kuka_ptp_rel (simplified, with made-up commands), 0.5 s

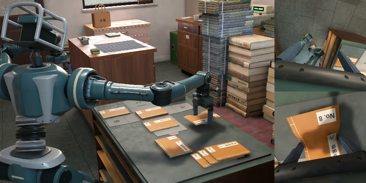R joints 64 82 -63 62 -94 89 22, 384 -655 51, 0 0 -100, -67 -74 0, 103. L joints 108 44 -82 115 111 -102 -63, 370 154 225, 0 0 -100, 67 -74 0, 110. Torso joints 250. Base. Camera -1055 -912 726, 87 36 -34, 37 -93 -5

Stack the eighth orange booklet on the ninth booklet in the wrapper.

R: PTP_REL {A1 -0.99, A2 1.09, A3 0.81, A4 13.54, A5 0.14, A6 0.79, A7 -23.93}
R: GRIP(102.0)
